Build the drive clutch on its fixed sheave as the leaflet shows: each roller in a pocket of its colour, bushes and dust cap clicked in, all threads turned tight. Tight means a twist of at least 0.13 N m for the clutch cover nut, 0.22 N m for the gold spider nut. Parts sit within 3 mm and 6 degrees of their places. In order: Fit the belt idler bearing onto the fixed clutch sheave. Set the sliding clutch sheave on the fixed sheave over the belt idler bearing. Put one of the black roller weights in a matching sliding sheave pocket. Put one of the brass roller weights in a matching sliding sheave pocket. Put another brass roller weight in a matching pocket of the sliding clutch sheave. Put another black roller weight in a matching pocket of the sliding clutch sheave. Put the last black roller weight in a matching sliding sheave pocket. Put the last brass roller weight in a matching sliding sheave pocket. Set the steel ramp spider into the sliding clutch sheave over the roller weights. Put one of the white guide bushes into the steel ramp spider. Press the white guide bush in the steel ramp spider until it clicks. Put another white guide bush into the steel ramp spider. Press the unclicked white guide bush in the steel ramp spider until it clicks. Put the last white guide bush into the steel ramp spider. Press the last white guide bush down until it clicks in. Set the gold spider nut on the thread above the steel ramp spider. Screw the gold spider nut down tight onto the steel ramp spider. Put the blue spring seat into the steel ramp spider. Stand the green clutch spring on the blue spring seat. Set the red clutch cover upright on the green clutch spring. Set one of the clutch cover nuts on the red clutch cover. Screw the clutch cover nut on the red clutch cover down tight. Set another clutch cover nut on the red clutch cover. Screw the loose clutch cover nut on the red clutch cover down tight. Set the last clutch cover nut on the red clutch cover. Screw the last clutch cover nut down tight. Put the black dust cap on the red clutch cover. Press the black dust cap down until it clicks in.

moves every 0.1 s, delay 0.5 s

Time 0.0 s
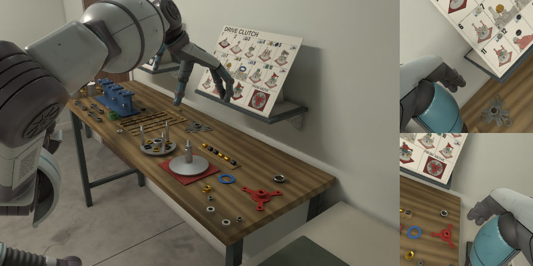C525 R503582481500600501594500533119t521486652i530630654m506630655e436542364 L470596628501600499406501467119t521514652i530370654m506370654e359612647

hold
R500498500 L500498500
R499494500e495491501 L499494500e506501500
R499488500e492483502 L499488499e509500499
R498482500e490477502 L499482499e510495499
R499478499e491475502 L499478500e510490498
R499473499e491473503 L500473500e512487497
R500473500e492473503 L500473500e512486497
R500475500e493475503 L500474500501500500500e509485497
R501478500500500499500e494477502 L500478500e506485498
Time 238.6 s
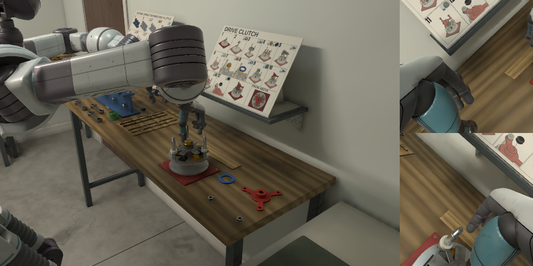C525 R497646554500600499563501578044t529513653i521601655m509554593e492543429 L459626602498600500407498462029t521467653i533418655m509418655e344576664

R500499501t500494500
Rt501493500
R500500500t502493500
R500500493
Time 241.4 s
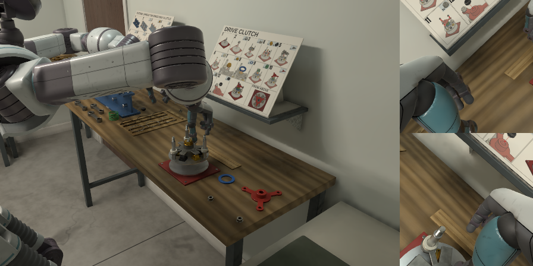C525 R504646551500600500563500578038t519520653i521601655m509554593e490543424 L459626601497600500407498462029t521467653i533418655m509418655e344576664

R484500504t506496500
R485500510t507499501
R489499514t508502501e505499515
R495500517t507505501e506499518
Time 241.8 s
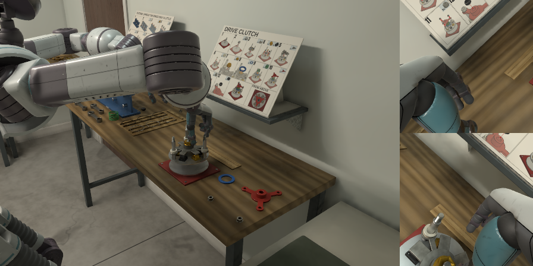C525 R501646546500600500563500578041t518517653i521601655m509554593e488544419 L459626601497600500407498462029t521467653i533418655m509418655e344576664

R501500517t505508500
R508498516t502509500
R512500512t499510500
R515501507t496509500
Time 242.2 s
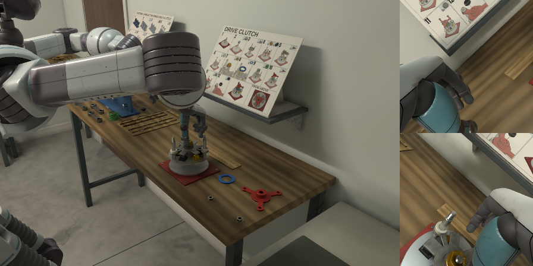C525 R495646547500600500562500578049t520508653i521601655m509554593e489544422 L459626601498600500407498462029t521467653i533418655m509418655e344576664

R517500502t494507499
R516501496t492503499
R515501491t491501499
R510500487t496497500
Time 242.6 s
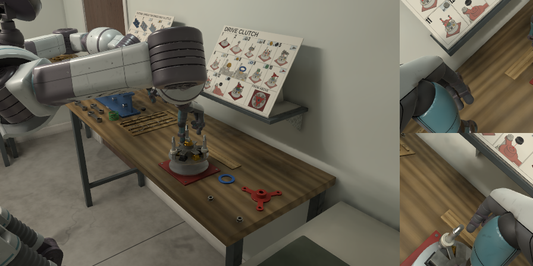C525 R496645553500600500563500578046t528512654i521601655m509554593e491543428 L459626602497600500407498462029t521467653i533418655m509418655e344576664

R504499486t500495501
R498500486t501494501
R494500487
R489500489t502495500
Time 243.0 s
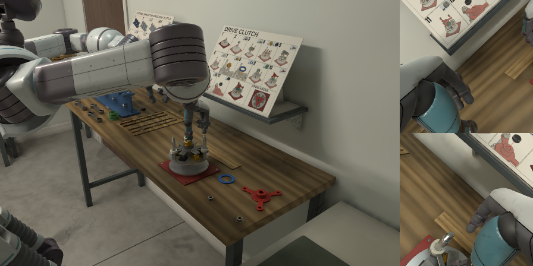C525 R503646553500600499563500578037t521520653i521601655m509554593e491543427 L459626601497600500407498462029t521467653i533418655m509418655e344576664

R486500493t503495500
R483500499t504494500
R483500504
R485500510t506498500
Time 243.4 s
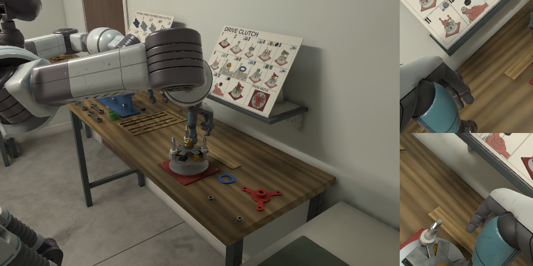C525 R503645547500600500563500578040t519518653i521601655m509554593e489544421 L459626601498600500407498462029t521467653i533418655m509418655e344576664

R490500514t506501500e505498516
R495500517t506504500e506498519
R501500517t505509501e506500517
R507499516t502508500
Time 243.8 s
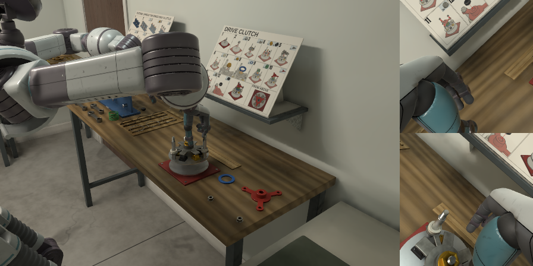C525 R498646545500600500562500578046t518512653i521601655m509554593e489544419 L459626601497600500407498462029t521467653i533418655m509418655e344576664

R512502511t499510500
R515502506t496507500
R517500502t494506500
R516500496t492503500
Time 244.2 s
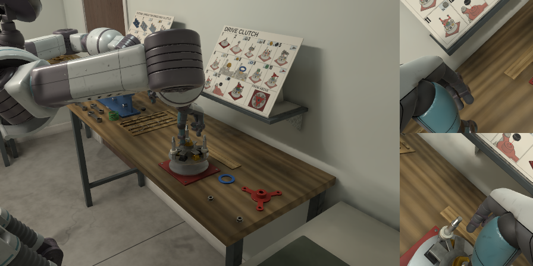C525 R494646550500600499563500578049t525508653i521601655m509554593e491544425 L458626601497600500407498462029t521467653i533418655m509418655e344576664

R515500491t490502500
R510500487t497498500
R504501485t498495500
R498500485t500496500
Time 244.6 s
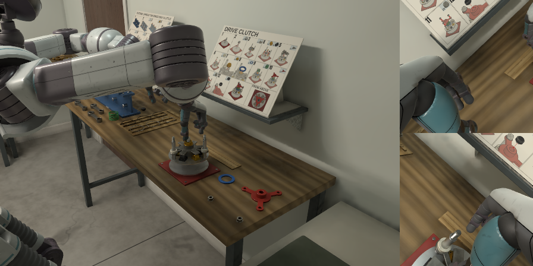C525 R499646555500600499563501578040t529517653i521601655m509554593e492543429 L459626602498600500407498462029t521467653i533418655m509418655e344576664

R493500486t501496500
R489500489
R485501493t503493500
R484500499t504495500
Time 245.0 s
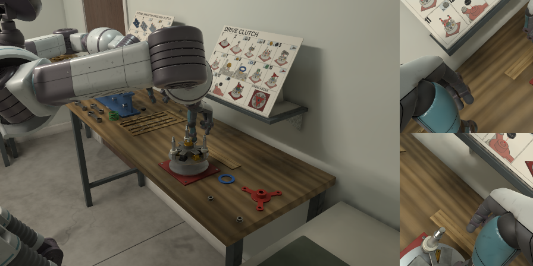C525 R504646550500600500563500578039t520518653i521601655m509554593e490544424 L459626601497600500407498462029t521467653i533418655m509418655e344576664

R483500504t505497500
R481500506t507499501
R482500505t508502501
R488500498t504504501
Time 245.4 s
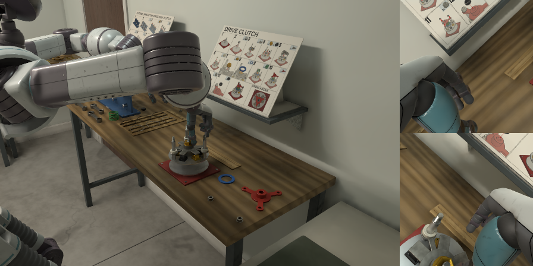C525 R501646545500600500563500578042t518515653i521601655m509554593e488545419 L459626601497600500407498462029t521467653i533418655m509418655e344577664

R495500491t501503500
Rt497502500
R499500496
Rt497501500
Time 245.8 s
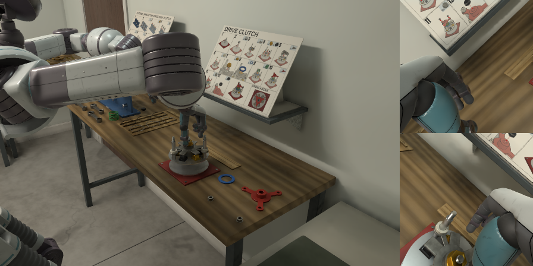C525 R495646546500600500562500578047t522510653i521601655m509554593e489545420 L459626601497600500407498462029t521467653i533418655m509418655e344576664

hold
hold
hold
R501500497500497500500t500503500i500497500
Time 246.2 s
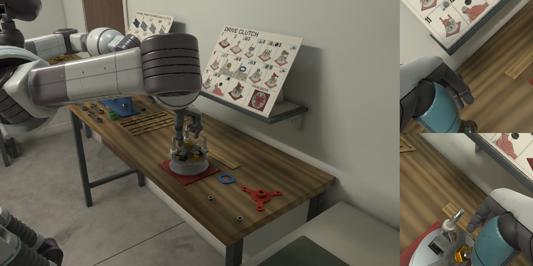C525 R492646544500600500563500578043t523514654i521601655m509554593e488545418 L459626601498600500407498462029t521467653i533418655m509418655e344576664

R501501496500494500500t500506500i500493500
R501501495500492500500t500509500i500490500
R501500496500492500500t500511500i500493500e496502490
R501500496500492500500t500509500i501494500e496502490
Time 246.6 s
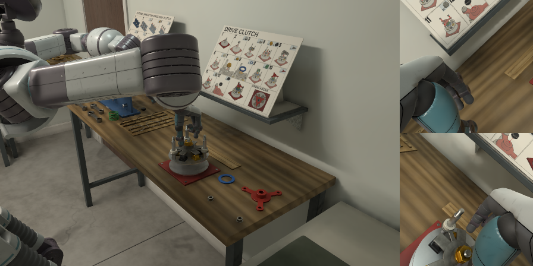C525 R492646544500600500563500578043t521515654i521601655m509554593e488545418 L459626602497600500407498462029t521467653i533418655m509418655e344576664

R500502496500493500500t500503500i501495500e497502491
R501499498500495500500t500499500i500497500e498499493
R500501498t501503499i501494499m500500499e500501499
Rt500502500i500499500m500500501
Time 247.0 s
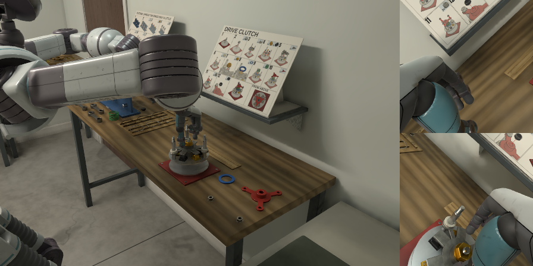C525 R493646543500600500556500583032t521521654i521593655m509554593e487545415 L459626601498600500407498462029t521467653i533418655m509418655e344577664

Rt500502500
Rm500500501
hold
Rt500504500i500495500
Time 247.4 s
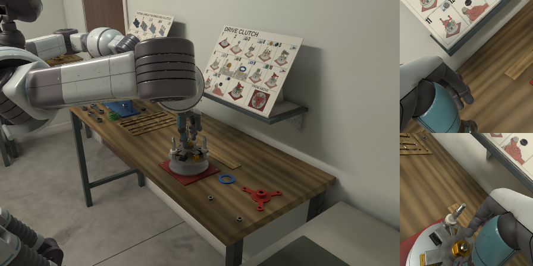C525 R493646541500600499549500587024t521527654i522587655m509554592e486546412 L459626601498600500407498462029t521467653i533418655m509418655e344576664

R499500500t500506500i501494500
Rt500506500i501493500
R499500500t500505500i501493500
Rt500500499i501494500
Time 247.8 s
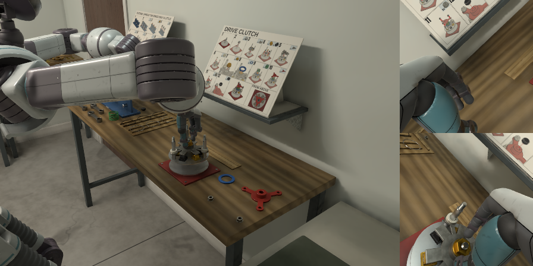C525 R493646541500600499549501587022t522529654i523587655m509554593e486546412 L459626601497600500407498462029t521467653i533418655m509418655e344576664

Ri500496500
Rt501518495i502483494m500500498
Rt503535488i505468486m500499496
R499501500500504500500t506547481i509458478
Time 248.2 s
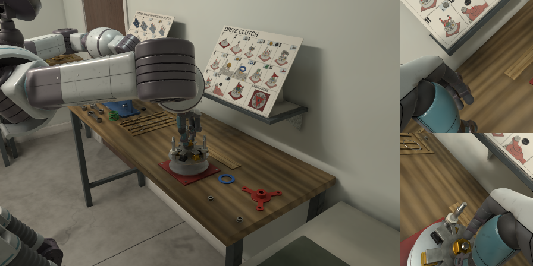C525 R492646541500600499549500587013t521533654i523579655m509554593e486546412 L459626601498600500407498462029t521467653i533418655m509418655e344576664

R499500500500511500500m500500496
R498500500500517500500i501459478m500500496
R501500500500519500500t509544480m500500496
R502500499500520500500m500500496
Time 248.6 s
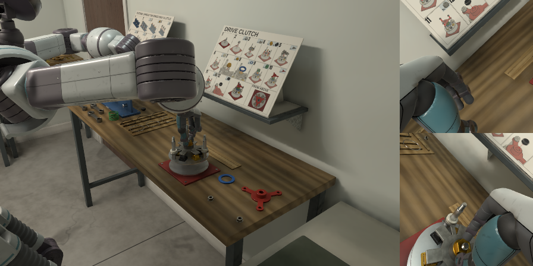C525 R493646541500600499549500587010t522535653i526576655m509554591e486546412 L459626601497600500407498462029t521467653i533418655m509418655e344576664

R502500498500520499500t514545480i507460479m500500496
R502500498500520499500
R502500498499521500500t518544481m500500496
R502500497499521500500
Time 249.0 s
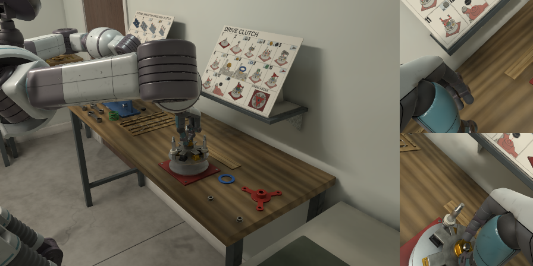C525 R492646542500600500568500574008t514536652i525575654m509554586e487547415 L458626602498600500407498462029t521467653i533418655m509418655e344576664

R502500497499521500500t521544480m500501497
R501500497499518500500
R501500498499513500500
R501500497499509500500t521544480m500501499
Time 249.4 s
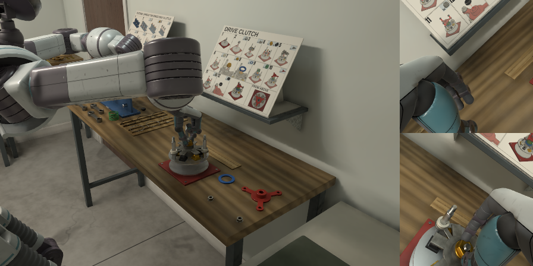C525 R492646542500600501583500556006t511537652i526574654m509554582e490547421 L459626602498600500407498462029t521467653i533418655m509418655e344576664

R501500497499508500500
R501500497499508500500t523545480
R500500497499508500500
R500500498499508500500
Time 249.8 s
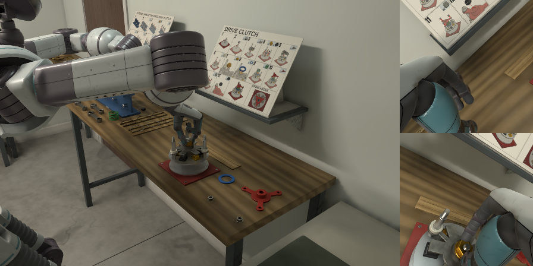C525 R492646542500600501594500534007t512537652i526574654m509555579e492545428 L459626602497600500407498462029t521467653i533418655m509418655e344576664

R500500498499508500500t525545479
R500500497499508501500
R500500499500498500500
Rt527545479i506461480
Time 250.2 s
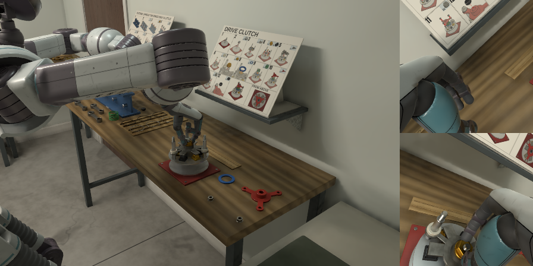C525 R492646542500600501596500526008t512537652i526574654m509555578e493545431 L459626602497600500407498462029t521467653i533418655m509418655e344576664

hold
R500500500
Ri507462481
Rt515530490i504475490
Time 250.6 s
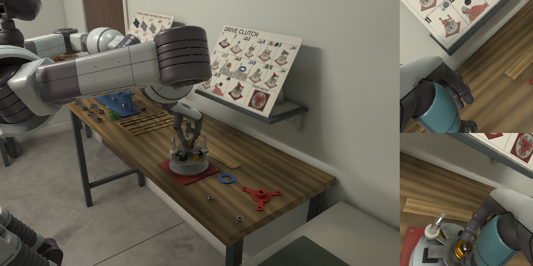C525 R492646542500600500597500522008t512537652i526574654m509555578e493544433 L459626602497600500407498462029t521467653i533418655m509418655e344576664

Rt503505499i501496499
Rt499500500i500501500
Rt500499500
hold
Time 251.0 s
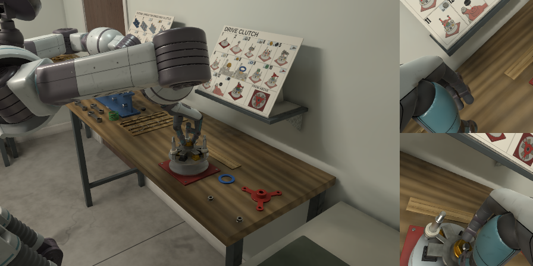C525 R492646541500600501597499525009t517536653i524575654m509555578e493544432 L459626601497600500407498462029t521467653i533418655m509418655e344576664

Rt502500500i500500499
Rt501497500i499503500
Rt504494500i499508500m500499506
Rt505493500i497512500m500498509
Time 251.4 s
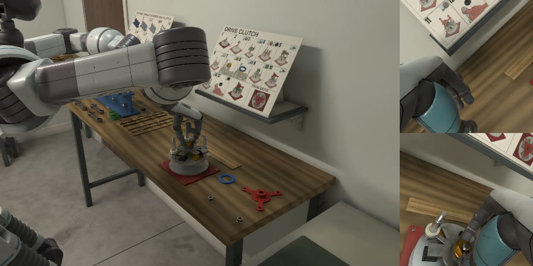C525 R492646541500600501597499524012t515534653i525578655m509555578e493544432 L459626601497600500407498462029t521467653i533418655m509418655e344576664

Rt504496500i498507500m500498509
Rt502500500m500500508
Ri500499500m500501506
R500500500500497500500m500500503
R500500500500488500500m499501502
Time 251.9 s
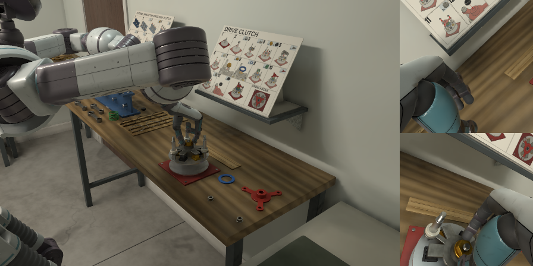C525 R492646541500600501597499524019t518529653i524583655m509555581e493544432 L459626601497600500407498462029t521467653i533418655m509418655e344576664

R500500500500480500500
R500499499500476500500
R500499499501479500500m500500501
R501499500501488500500
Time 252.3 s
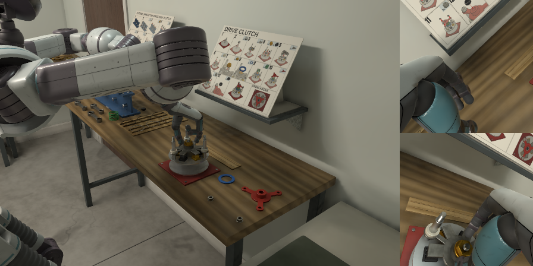C525 R492646542500600500597499524023t521528653i522588655m509554591e493544432 L459626601498600500407498462029t521467653i533418655m509418655e344576664

hold
R500500501
hold
hold
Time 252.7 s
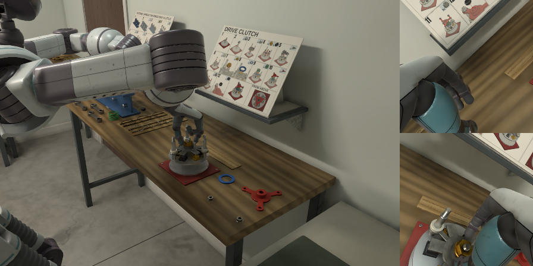C525 R492646541501600500587500549023t521528653i522588655m508554592e490545423 L459626601498600500407498462029t521467653i533418655m509418655e344576664

R501500497
R501500496t500504500i500496500
Ri501495500
Rt500504500
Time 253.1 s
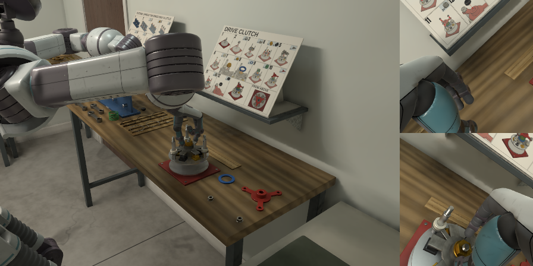C525 R492646542500600501584499555023t521528653i522588655m508554593e490545422 L459626602497600500407498462029t521467653i533418655m509418655e344576664

Rt500504500i500495500
Rt500504500i500496500
Rt500504500i500496500
R500500500500501500500t500499500i500495500
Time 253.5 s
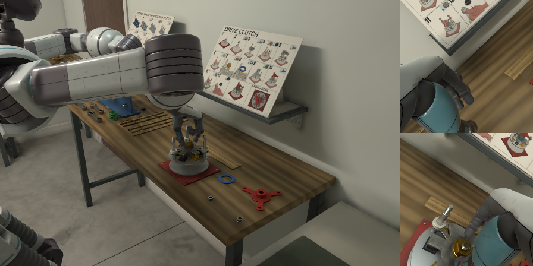C525 R493646541500600501584499555018t521531653i523585655m508554593e489546420 L459626601498600500407498462029t521467653i533418655m509418655e344576664

R500500500500507500500
R500500500500514500500t501508498i501493498m500500499
R499500500500518500500t503526493i504477492m500500497e507501518
R499500500500518500500t505540485i507463483m500499496
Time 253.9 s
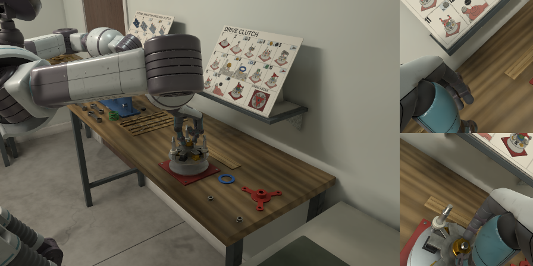C525 R492646541500600501584499555013t521534653i523580655m508554593e489546420 L459626601498600500407498462029t521467653i533418655m509418655e344576664

R500500500500518500500t507544481i508459479m500500496
R500500499499518500500t509544480i508458478m500500496
R500500499499519500500t510544481m500500496
R500500499499519500500t512544481i507459479m500500496
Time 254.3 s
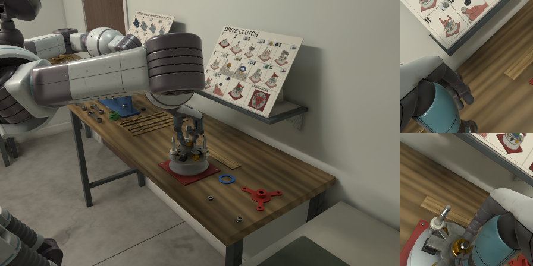C525 R492646541500600501590499543011t521535653i523578655m508554593e491546425 L459626601497600500407498462029t521467653i533418655m509418655e344576664

R500500498499519500500t515544481m500500496
R500500497499518500500
R499500497499514500500t519544481m500500496
R499500497499510500500
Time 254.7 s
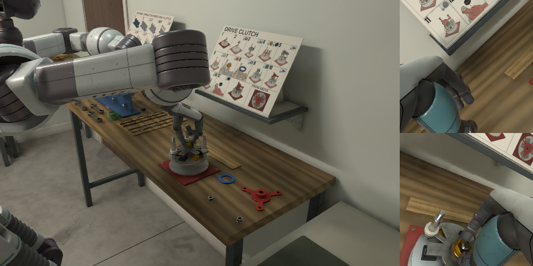C525 R492646541500600501599499516008t514537652i525576654m508554587e493545434 L459626602497600500407498462029t521467653i533418655m509418655e344576664

R499500496500508500500t522544481m500501497
R499499498500499500500
Rt525544481m500502498
hold
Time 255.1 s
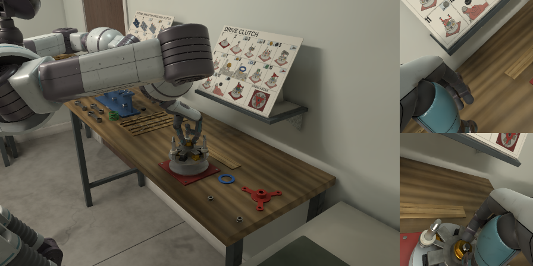C525 R492646541501600501600499494006t509538651i526575654m508554582e495544442 L459626602497600500407498462029t521467653i533418655m509418655e344576664

Rt525545480i506461480
hold
R500500500500500500500
Rt526545479
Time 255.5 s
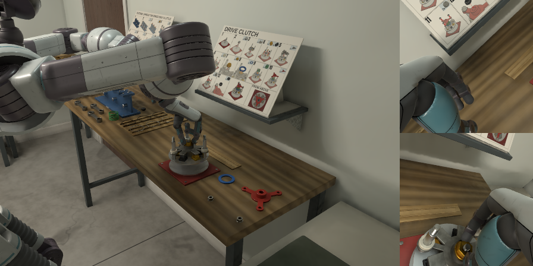C525 R492646541501600501600499493007t510538651i526575654m508555579e495543443 L459626602497600500407498462029t521467653i533418655m509418655e344576664

Rt527546479
hold
R500500500500500500500t528546479
hold
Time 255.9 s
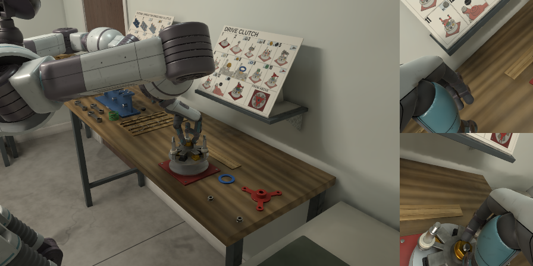C525 R492646541501600501600499493008t510538652i526575654m508556578e495543443 L459626602497600500407498462029t521467653i533418655m509418655e344576664

Rt529546478i507462481
hold
Rt526545480i507462482
Rt515523494i503481493
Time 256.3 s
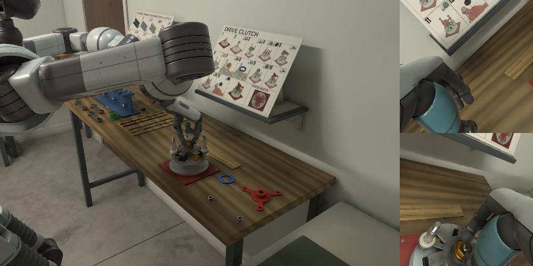C525 R492646541501600501600499494008t510538652i526575654m508556578e495543442 L459626601497600500407498462029t521467653i533418655m509418655e344576664

Rt500501500i501500500
Rt500499500i501500500
Ri500501500
Rt502499500
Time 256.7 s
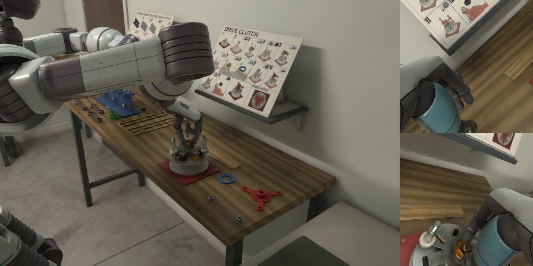C525 R492646541501600501600499496009t511537652i524575654m508556578e495543442 L459626601497600500407498462029t521467653i533418655m509418655e344576664

Rt502499500i500501500
Rt503495500i499505500m500500502
Rt508492500i497510499m500499506
Rt511492501i497511499m500498509
